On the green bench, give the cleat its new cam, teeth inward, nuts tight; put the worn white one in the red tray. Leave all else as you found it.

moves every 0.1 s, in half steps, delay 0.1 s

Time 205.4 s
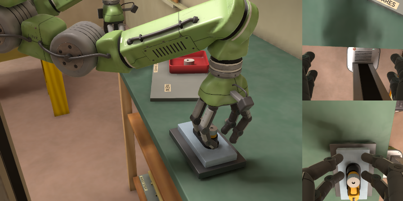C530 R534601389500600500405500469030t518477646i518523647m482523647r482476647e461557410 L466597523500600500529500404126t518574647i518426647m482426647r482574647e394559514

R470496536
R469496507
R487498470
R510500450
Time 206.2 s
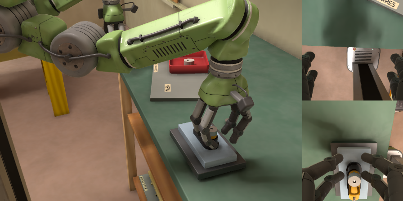C530 R534601389500600500405500469030t518477646i518523647m482524647r482476647e461557410 L466597523500600500529500404126t518574647i518426647m482426647r482574647e394559514

R471496538
R469496507
R487498470
R510500450
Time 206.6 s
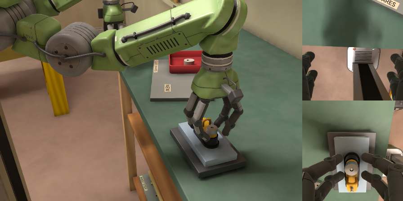C530 R529600393501600500405501469030t518477646i518523647m482523647r482477647e457558411 L466597524500600500529500404126t518574647i518426647m482426647r482574647e394559514

R525500464
R525500495
R506500529
R487498549
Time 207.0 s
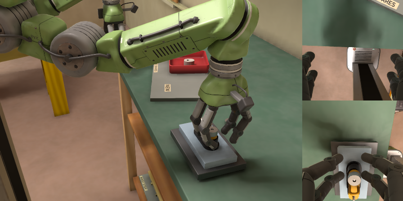C530 R534601389500600500405500469030t518477646i518523647m482524647r482476647e461557410 L466597523500600500529500404126t518574647i518426647m482426647r482574647e394559514

R479496535
R482494506
R494498485
R502500480
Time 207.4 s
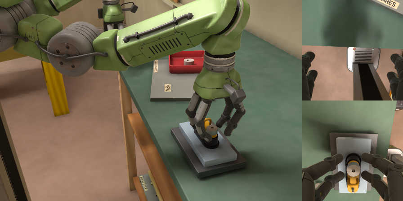C530 R531600393500600500405500469030t518477646i518523647m482523647r482477647e459558411 L466597524500600500529500404126t518574647i518426647m482426647r482574647e394559514

R504500486
hold
hold
hold
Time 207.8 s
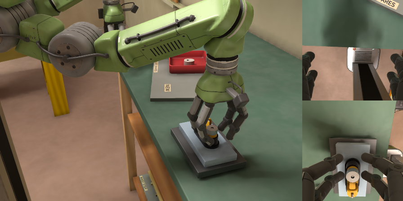C530 R532601391500600500405500469030t518477646i518523647m482523647r482477647e459557410 L466597523500600500529500404126t518574647i518426647m482426647r482574647e394559514

hold
hold
Rt500504500i500495500m500494500r500505500
hold
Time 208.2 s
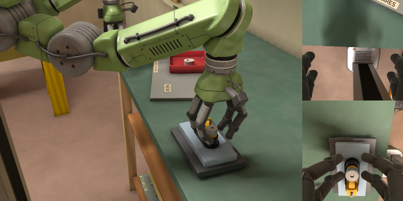C530 R532600391500600500405500469030t518477646i518523647m482523647r482477647e459557410 L466597524500600500529500404126t518574647i518426647m482426647r482574647e394559514

Rt500504500i500495500r500505500
Rt500504500i500496500m500496500r500505500
Rt500506498i500489496m500489496r500511496
Rt500515494i500477489m500476489r500524489
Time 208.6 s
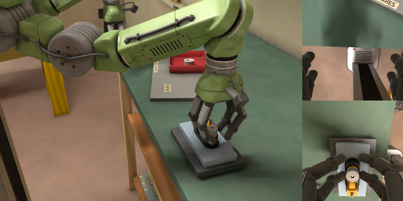C530 R532600391500600500405500469019t518482646i518517647m482518647r482481647e459557410 L466597524500600500529500404126t518574647i518426647m482426647r482574647e394559514

Rt500520490i500471483m500468482r500533482
Rt500513494i500482490m500472486r500528486
Rt500493504i500513507m500500501r500502501
Rt500492504i500515507
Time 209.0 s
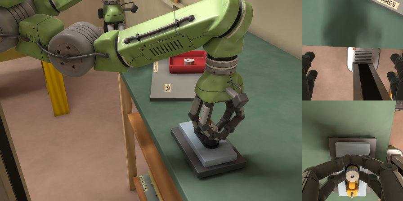C530 R532601391500600500405500469000t518492642i518502640m482516646r482483646e459558410 L466597524500600500529500404126t518574647i518426647m482426647r482574647e394559514

hold
Ri500507502r500504499
Rr500505499
Rm500497499
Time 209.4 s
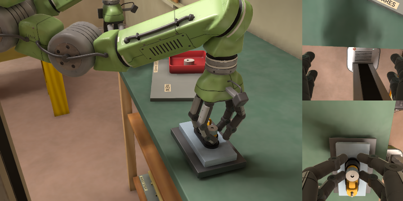C530 R532600391500600500405500469016t518484646i518516646m482518647r482481648e459557410 L466597524500600500529500404126t518574647i518426647m482426647r482574647e394559514

R497500499500504500500r500506498
R495500499500518500500m500496499r500506498
R493500500498532501500r500507498
R490500499498538501500r500507498
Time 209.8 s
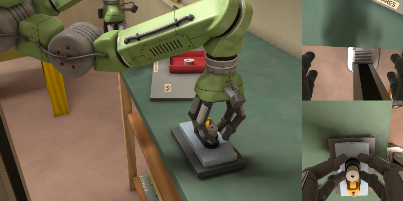C530 R531600391500600500402500481016t518484646i518516646m482518647r482481647e459558410 L466597524500600500529500404126t518574647i518426647m482426647r482574647e394559514

R490498499500540500500m500495498
R490498499500540500500r500508497
R493500500499538498500
R493500500500524500500r500509497
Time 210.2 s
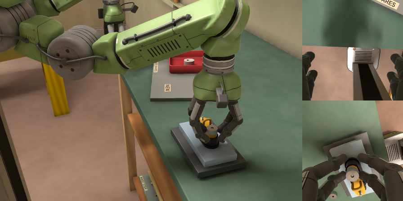C530 R530601391500600500401501513016t518484646i518516646m482518647r482482647e458560411 L466597524500600500529500404126t518574647i518426647m482426647r482574647e394559514

R495498499m500494498
R497498499r500509497
Rr500509497
Rt500497500i500503500m500497498r500506497
Rt500493500i500507500m500502498r500501497
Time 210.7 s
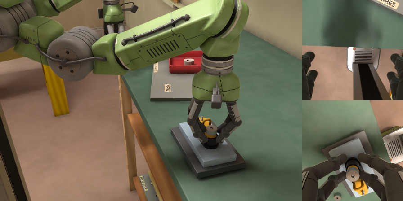C530 R530600391500600500401500514017t518483646i518517646m482518647r482483647e458560410 L466597524500600500529500404126t518574647i518426647m482426647r482574647e394559514

Rm500502498r500500498
Rm500503499r500499498
Rr500498499
Rm500503501r500498500
Rr500496501
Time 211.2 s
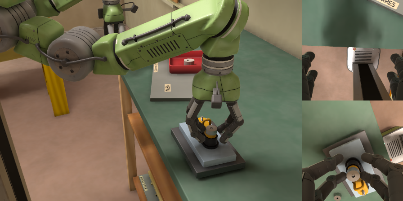C530 R530600391500600500401500514030t518477646i518523646m482522646r482480645e458560410 L466597524500600500529500404126t518574647i518426647m482426647r482574647e394559514

Rr500497502
Rr500497502
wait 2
R501498497499476498500
R502496496501452497500
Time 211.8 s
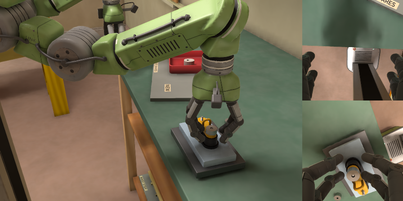C530 R530600391500600500400500507030t518477646i518523646m482523646r482477647e458560410 L466597524500600500529500404126t518574647i518426647m482426647r482574647e394559514

R504496500502444499500
R505498501500444500500
R506498503499444498500
R506498503499446498500
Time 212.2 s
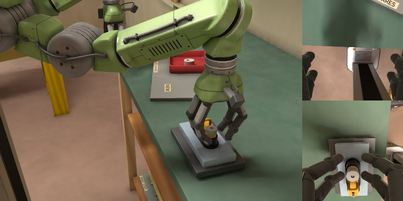C530 R532600391501600500406501465030t518477646i518523646m482523646r482477647e459557410 L466597524500600500529500404126t518574647i518426647m482426647r482574647e394559514

R506498506500446500500
R505498504500448500500
R502500503500468500500
hold
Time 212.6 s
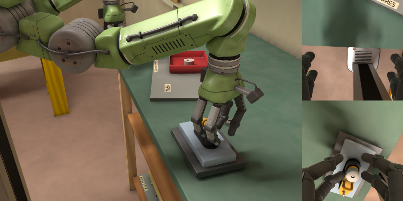C530 R533600392500600500424500435030t518477646i518523646m482523646r482477647e460555410 L466597524500600500529500404126t518574647i518426647m482426647r482574647e394559514

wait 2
Rt500504500i500495500m500496500r500505500
hold
Rt500504500r500505500
Rt500504500i500495500m500496500r500505500
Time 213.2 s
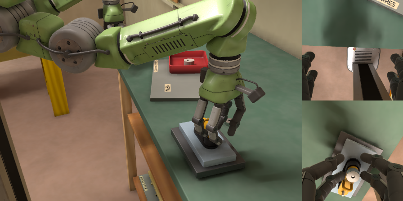C530 R533600392500600500424500435023t518480646i518519646m482520646r482480647e460555410 L466597524500600500529500404126t518574647i518426647m482426647r482574647e394559514

Rt500504500m500496500
Rt500502499i500496499m500497499r500505498
Rt501509496i500485494m500484494r500517493
Rt501516492i500476487m500474487r500528486
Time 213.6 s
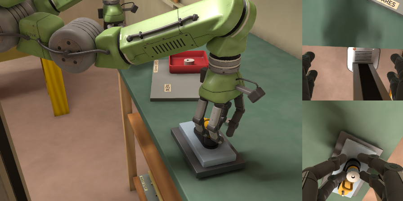C530 R533600392500600500424500435015t518484646i518515646m482519646r482482647e460555410 L466597524500600500529500404126t518574647i518426647m482426647r482574647e394559514

Rt500516493i500477488m500472487r500529486
Rt500509496i500487493m500474488r500527487
Rt500502499i500497499m500483493r500519492
Rt500494502i500507503m500493498r500509497
Rt500491503i500511504m500497499r500504499
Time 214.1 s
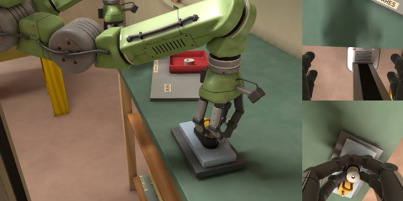C530 R533601392500600500424500435000t519489643i518506642m482518646r482483646e460555410 L466597524500600500529500404126t518574647i518426647m482426647r482574647e394559514

R496496500500508500500i500510504
R495496499500520500500t500501499i500499499m500489496r500512495
R494498497500530500500t500512495i500484493m500478491r500523489
R492498498500534500500t500521490i500472484m500466482r500535481
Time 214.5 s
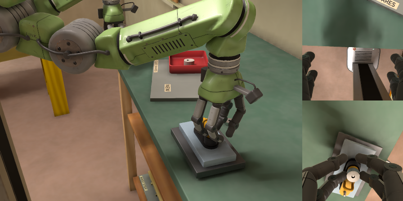C530 R533600391500600500416500446003t519489643i518508642m482518646r482483646e460556410 L466597524500600500529500404126t518574647i518426647m482426647r482574647e394559514

R492498498500534500500t500519491i500474485m500464480r500537479
R492496498500534500500t500511494i500484491m500469484r500532483
R492496498500534500500t500504498i500494497m500478491r500523490
R493496500500534500500t500497501i500503502m500488496r500514495
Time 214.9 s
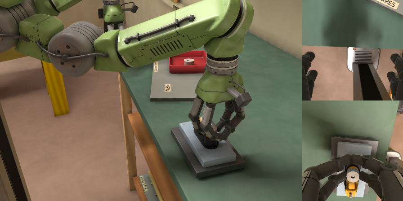C530 R532600391500600500404500473000t519492642i518503641m482517646r482484646e459558410 L466597524500600500529500404126t518574647i518426647m482426647r482574647e394559514

R491496501500534500500t500490503i500513505m500498500r500504499
R491498501500534500500r500504499
R493498500500526500500t500496501i500506502m500494498r500508497
R496498500500512500500t500507497i500490495m500484493r500518492
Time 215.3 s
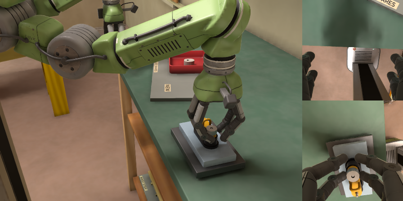C530 R531600391501600500400501493013t519484645i518513645m482518646r482483647e459559410 L466597524500600500529500404126t518574647i518426647m482426647r482574647e394559514

R497500499500504500500t500518492i500476487m500471485r500530484
R497498499t500524487i500468479m500461476r500540475
Rt500516491i500478486m500463478r500538477
Rt500509496i500488494m500471486r500530485
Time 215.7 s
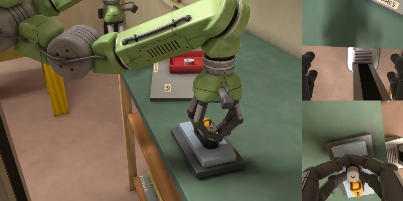C530 R531601391500600500400500494000t519492641i518502639m482517645r482484646e459559410 L466597524500600500529500404126t518574647i518426647m482426647r482574647e394559514

R496496500500508500500t500502499i500497499m500480492r500521491
R493496500500524500500t500495502i500506503m500490497r500512496
R493498500500534500500t500489503i500514505m500498499r500504499
R491498501500538500500t500491503i500513505m500498499r500504499
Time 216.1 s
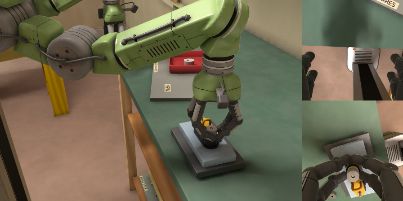C530 R530600391500600500400500509004t519487643i518507642m482518646r482483646e458560410 L466597524500600500529500404126t518574647i518426647m482426647r482574647e394559514

R493498500500530500500t500501499i500499499m500486495r500514494
Rt500516493i500479489m500472487r500529486
Rt500528485i500464476m500458474r500542473
R497498499t500524486i500468477m500455470r500545469
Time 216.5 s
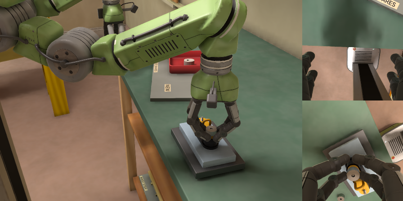C530 R529600391500600500402500522000t519492641i518502639m482518646r482484646e458560410 L466597524500600500529500404126t518574647i518426647m482426647r482574647e394559514

Rt500517490i500478485m500459474r500540474
Rt500510494i500486492m500466482r500533482
Rt500503497i500495497m500474488r500524488
R497498502501508497500t500497501i500503502m500484494r500515494
